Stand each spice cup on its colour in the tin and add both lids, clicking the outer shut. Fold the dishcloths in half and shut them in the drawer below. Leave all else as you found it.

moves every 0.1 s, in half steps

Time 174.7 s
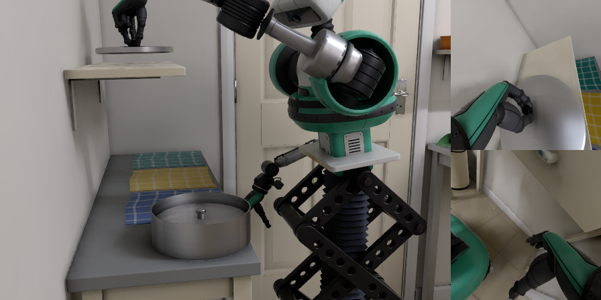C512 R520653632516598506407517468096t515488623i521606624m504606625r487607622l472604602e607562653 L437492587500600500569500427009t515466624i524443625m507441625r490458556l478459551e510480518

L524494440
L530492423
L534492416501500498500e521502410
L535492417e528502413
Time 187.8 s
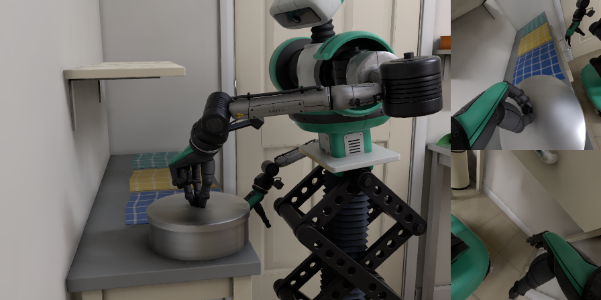C512 R520652632516598506407517468096t515488623i521606624m504606625r487607622l472604602e608562653 L484575483499600502555502417009t516466624i524442625m507442625r490457556l478459551e576516446

L494498490
L493498492
L495498493
L493498492
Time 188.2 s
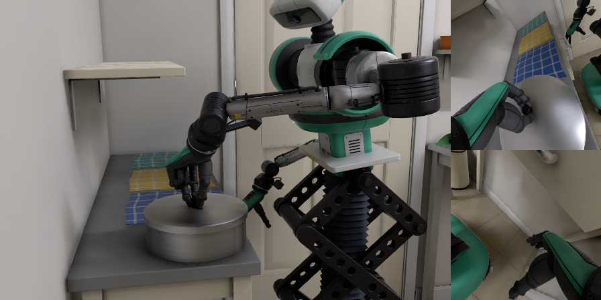C512 R520652632516598506407517468096t515488623i521606624m504606625r487607622l472604602e608562653 L483575481499600502555502417009t516466624i524442625m507442625r490457556l478459551e575516446

L493498492
L494498490
L494498490
L494498490
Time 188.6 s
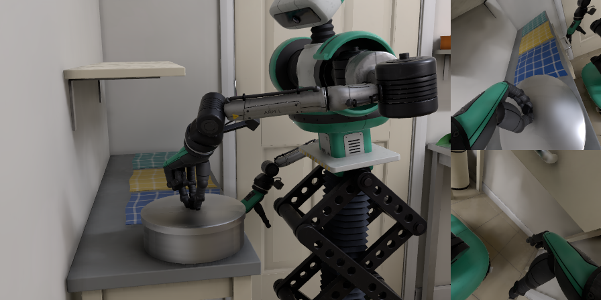C512 R520652632516598506407517468096t515488623i521606624m504606625r487607622l472604602e608562653 L481575480499600502555502417009t516466624i524442625m507442625r490457556l478459551e574516446

L495498493
hold
L497498496
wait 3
L500498500
hold
hold
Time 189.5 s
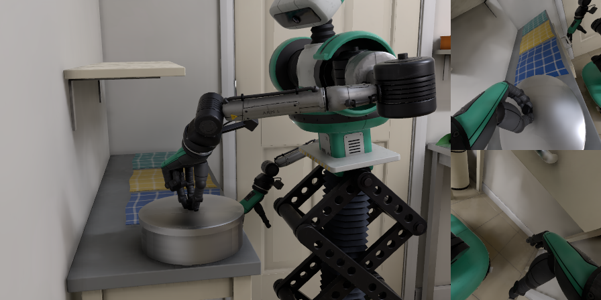C512 R520652632516598506407517468096t515488623i521606624m504606625r487607622l472604602e608562653 L481575479499600502555502417009t516466624i524442625m506442625r490457556l478459551e574516446

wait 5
L500500500t502484494i498509496m499508496
Lt500495499i499503499m500502499
Lt500501500i500499500m500499500
Lt500502500i500499500m500499500
Lt500502500i500498500m500498500
Lt500502500i500498500m500498500
Lt500506500i500492500m500493500r500501502l500501501
Lt500514500i500485500m500486500r500502504l500501503
